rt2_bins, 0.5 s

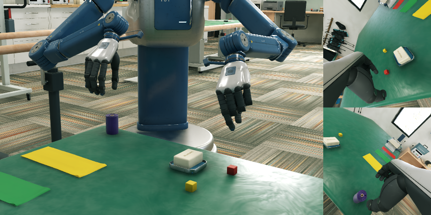R 506 -323 675, 1 1 -100, 86 -51 1, 89, tips 22 11 177, 30 122 178, 6 121 178, -18 121 173, -38 120 157. L 881 81 629, 14 22 -97, -85 52 -1, 44, tips 21 -19 177, 21 -107 178, 8 -62 106, -14 -57 94, -30 -55 85. Camera 2164 -362 1025, -96 15 -25, 15 99 1

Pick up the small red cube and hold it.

0 126 140 77 128 128 114 95 128 130 128 128 125 128 128 127 128 128 128 128 128 128 128 186 106 79 149 123 86 187 128 126 128 128 130 128 128 128 128 128 127 128 128 128 127
